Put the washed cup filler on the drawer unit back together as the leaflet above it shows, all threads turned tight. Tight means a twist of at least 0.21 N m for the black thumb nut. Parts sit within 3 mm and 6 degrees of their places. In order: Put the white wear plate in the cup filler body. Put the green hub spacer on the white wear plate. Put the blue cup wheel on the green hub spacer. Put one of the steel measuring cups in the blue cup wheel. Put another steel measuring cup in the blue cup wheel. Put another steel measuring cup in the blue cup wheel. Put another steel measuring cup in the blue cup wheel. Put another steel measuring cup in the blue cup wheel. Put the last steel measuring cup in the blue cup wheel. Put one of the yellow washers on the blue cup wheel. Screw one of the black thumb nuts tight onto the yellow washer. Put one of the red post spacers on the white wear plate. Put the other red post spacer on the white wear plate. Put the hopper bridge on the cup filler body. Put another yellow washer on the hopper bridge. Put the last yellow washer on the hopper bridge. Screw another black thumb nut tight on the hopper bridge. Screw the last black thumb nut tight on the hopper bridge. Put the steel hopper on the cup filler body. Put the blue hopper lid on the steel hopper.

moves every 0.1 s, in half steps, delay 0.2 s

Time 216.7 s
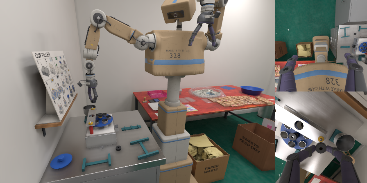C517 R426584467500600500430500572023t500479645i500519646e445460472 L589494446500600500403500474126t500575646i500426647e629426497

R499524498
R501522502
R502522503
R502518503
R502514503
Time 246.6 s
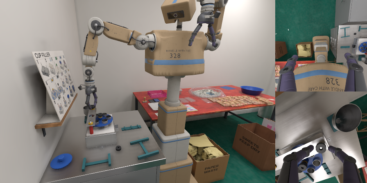C517 R425595466500600500512500599039t500472646i500527646e441470474 L589494446500600500403500474126t500575646i500426647e629426497

R501498502500386500500
R502498503500384500500
R502496503500384500500
R501496502498384501500
R501496502498392501500
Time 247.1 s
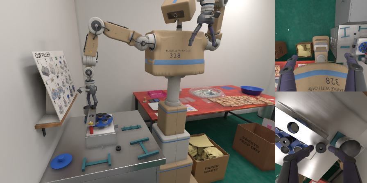C517 R425594466500600500415500553039t500472646i500527646e442470469 L589494446500600500403500474126t500575646i500426647e629426497

R502496503500430500500
R502496503500472500500
hold
Rt500504500i500496500
hold
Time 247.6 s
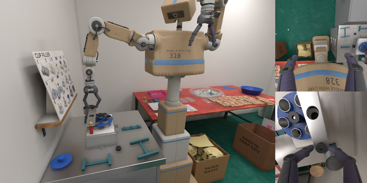C517 R425594466500600500400500503039t500472646i500527646e443470467 L589494446500600500403500474126t500575646i500426647e629426497

Rt500504500i500496500
Rt500504500i500496500
Ri500496500
Rt500504500i500496500
Rt500499500i500496500
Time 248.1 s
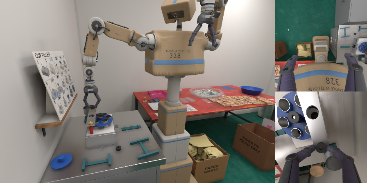C517 R425594466500600500400500504028t500477645i500522646e443470467 L589494446500600500403500474126t500575646i500426647e629426497

Rt500504499i500492498
Rt500514495i500478491
Rt500524489i500466482
R502498503500508500500t500525488i500465480
R502496503500546500500t500526488i500464480
R502496503500586500500t500525489i500464481
R502496503500606500500
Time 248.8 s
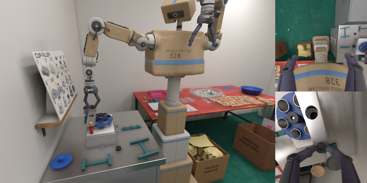C517 R425595466500600500400500509021t500480645i500519645e443470467 L589494446500600500403500474126t500575646i500426647e629426497

R501496502500610500500
R501496502500612500500
R502496503498614501500
R502496503498612501500
R500496503500614500500
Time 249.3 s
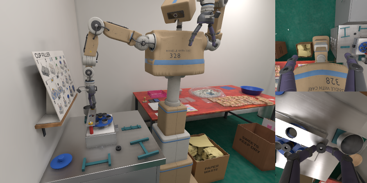C517 R425595466500600500449500586021t500481645i500519646e442470471 L589494446500600500403500474126t500575646i500426647e629426497

R500496503500612500500
R501496504500612500500
R501496504500612500500
R501496504500612500500
R501496504500612500500e493506520
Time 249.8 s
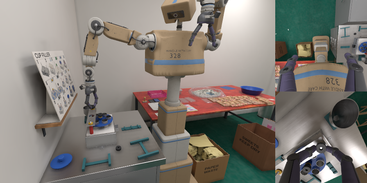C517 R425595466500600500547500588021t500481645i500519646e441470475 L589494446500600500403500474126t500575646i500426647e629426497

R502496503500612500500
R502496503500614500500
R501496504500612500500
R501496504500612500500
R502496503500610500500
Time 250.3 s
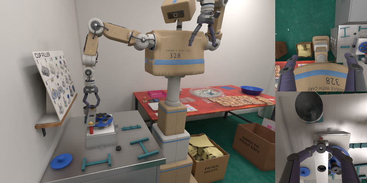C517 R425595466500600500600500507021t500481645i500519646e439470479 L589494446500600500403500474126t500575646i500426647e629426497

R502496503500610500500
R502496503499608498500
R502496503499596498500
R502496503500576500500
R502496503500568500500
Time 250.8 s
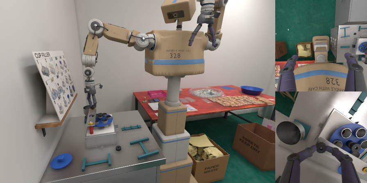C517 R425595466500600500562500421021t500481645i500519646e438471482 L589494446500600500403500474126t500575646i500426647e629426497

R502496503500566500500
R502496503500564500500
R501496502500560500500
R501496502500540500500
hold
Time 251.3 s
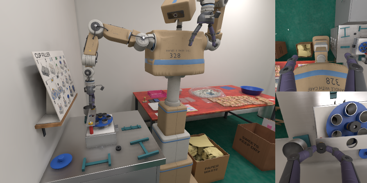C517 R425595466500600500507500400021t500481645i500519646e438472484 L589494446500600500403500474126t500575646i500426647e629426497

R502496503498506501500
hold
R502496503500502500500
hold
hold
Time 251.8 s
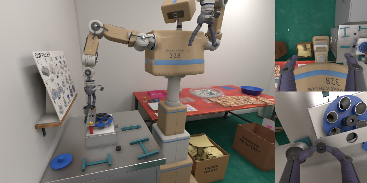C517 R425595466500600500495500400021t500481645i500519646e438472485 L589494446500600500403500474126t500575646i500426647e629426497

Rt500518492i500472487
Rt500506498i500490497
Rt500499500i500501500
Rt500497500i500503500
Rt500495500i500504500
Rt500493500i500507500
hold
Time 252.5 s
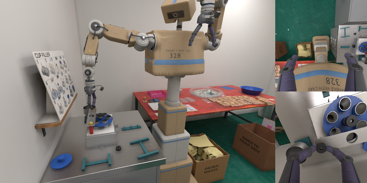C517 R425595466500600500495500400026t500479645i500521646e438472485 L589494446500600500403500474126t500575646i500426647e629426497

Rt500497501
R501494502t500499501
R501484502
R504472502t500498500i500502500
R512464493498494501500
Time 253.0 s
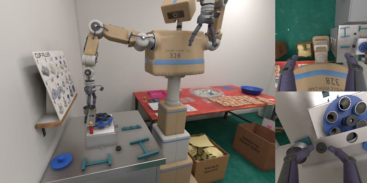C517 R425594466500600500494500400040t500472646i500528646e438471485 L589494446500600500403500474126t500575646i500426647e629426497

R526468481498486501500t500498500
R542482463501474502500
R556496448501466502500
R563504440500462503500
R563506437500460503500
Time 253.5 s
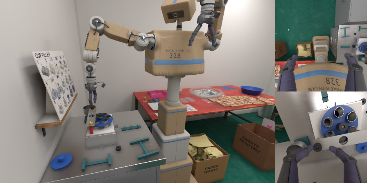C517 R429588462499600500504500400043t500470646i500530646e439468486 L589494446500600500403500474126t500575646i500426647e629426497

R561506438500460503500
R558504438498460504500
R558506438497462502500
R558508438498462501500
R554512439500460503500
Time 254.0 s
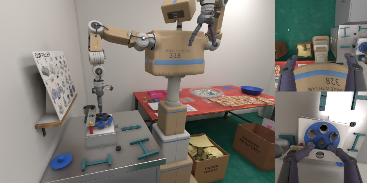C517 R445590445497600499539500408043t500470646i500530646e438476478 L589494446500600500403500474126t500575646i500426647e629426497

R551516441500460503500
R547522442498460501500
R543526445498462501500
R544534442500460500500
R542542443502460499500
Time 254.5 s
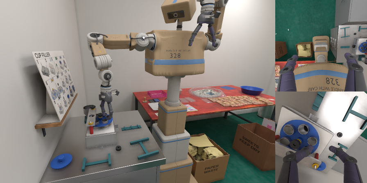C517 R458595428497600497569500427043t500470646i500530646e439493469 L589494446500600500403500474126t500575646i500426647e629426497

R545556446502460499500
R545570453503462498500
R542576463503464500500
R538574474503470500500
R529558485500478500500
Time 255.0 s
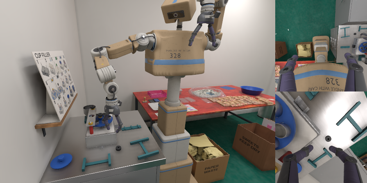C517 R469609413500600498590499456043t500470646i500530646e449513457 L589494446500600500403500474126t500575646i500426647e629426497

R516534495498486501500
R507514500
hold
R502498503500500500500
hold
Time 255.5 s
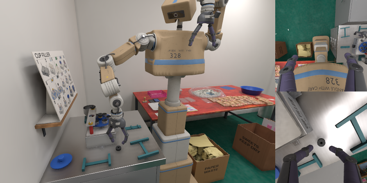C517 R475622409500600500596500473043t500470646i500530646e458523451 L589494446500600500403500474126t500575646i500426647e629426497

hold
R501504502
R502512503
R501524504
R502532503
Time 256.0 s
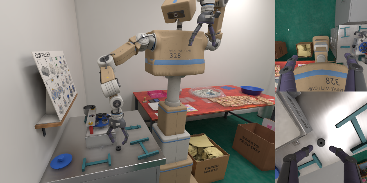C517 R475623409500600500596500473043t500470646i500530646e459524451 L589494446500600500403500474126t500575646i500426647e629426497

R502530503498502501500
R501520504
R501514504
R502510503
R502504503
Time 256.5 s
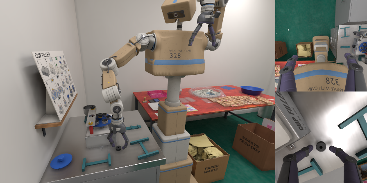C517 R475630409500600500596500473043t500470646i500530646e462527451 L589494446500600500403500474126t500575646i500426647e629426497

hold
hold
R501496502t500505500i500496500
hold
Rt500505500i500496500
Rt500505500i500496500
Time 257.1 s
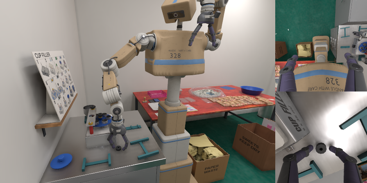C517 R475632409500600500596500473042t500471646i500529646e463528450 L589494446500600500403500474126t500575646i500426647e629426497

Rt500505500i500496500
Rt500505500i500496500
Rt500505500i500496500
Rt500505500i500496500
Rt500502499i500498499
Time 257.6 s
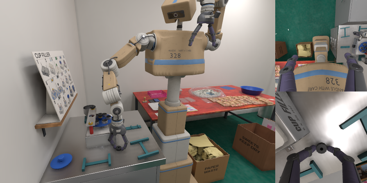C517 R475632409500600500596500473026t500480646i500523646e463528450 L589494446500600500403500474126t500575646i500426647e629426497

Rt500504498i500492498
Rt500507497i500487496
Rt500508497i500487496
R502494503t500509497i500487496
R502484503e495488494
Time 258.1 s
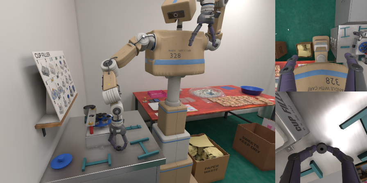C517 R475632409500600500596500473023t500481646i500521646e463528450 L589494446500600500403500474126t500575646i500426647e629426497

R500468503500498500500
R492442503500494500500
R485422504500488500500
R470412503497478500500
R455416504497468500500
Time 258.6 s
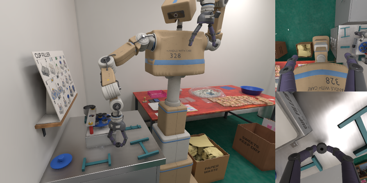C517 R474624409500600499597500475023t500482646i500521646e459524451 L589494446500600500403500474126t500575646i500426647e629426497

R446422505500462500500
R440422508503460500500
R438420512503460500500
R439422516503462500500
R437420523502464499500
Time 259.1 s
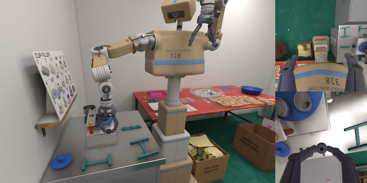C517 R461603410500600498600500506023t500482646i500521646e449510455 L589494446500600500403500474126t500575646i500426647e629426497

R435426530500464500500
R433442528500464500500
R435460524501466502500
R450476517503474500500
R468486511501480502500
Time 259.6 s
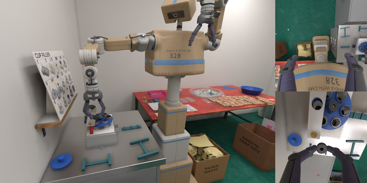C517 R442586416500600499591500541023t500482646i500521646e441495465 L589494446500600500403500474126t500575646i500426647e629426497

R486492508
hold
R501496504500500500500
R502496503
hold
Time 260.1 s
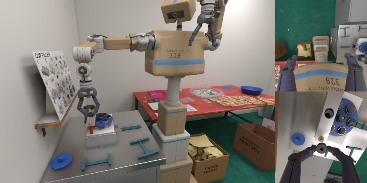C517 R438584417500600500587500549023t500482646i500521646e440494466 L589494446500600500403500474126t500575646i500426647e629426497

hold
hold
R497506510
R494516515
R494524512
R498526507
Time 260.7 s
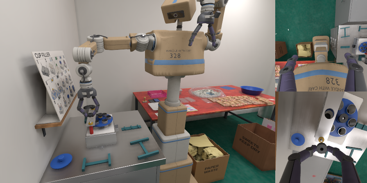C517 R437585417500600500587500549023t500482646i500521646e440494466 L589494446500600500403500474126t500575646i500426647e629426497

R501524504
R504520505
R502518503
R502514503
R502508503
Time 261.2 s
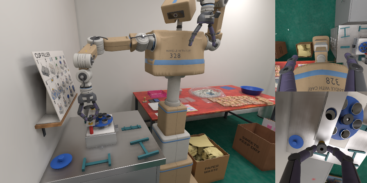C517 R437592418500600500587500549023t500482646i500521646e441496466 L589494446500600500403500474126t500575646i500426647e629426497

R502500503
hold
hold
R504498505500508500500t500509497i500485495
R505498504500522500500t500510497i500484495
R505498504500556500500
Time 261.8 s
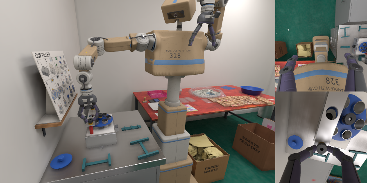C517 R436594418500600500588500548023t500482646i500521646e441497465 L589494446500600500403500474126t500575646i500426647e629426497

R505498504500590500500t500511496
R505498504500610500500
R505498504500612500500
R504496502500612500500
R504496502499614498500
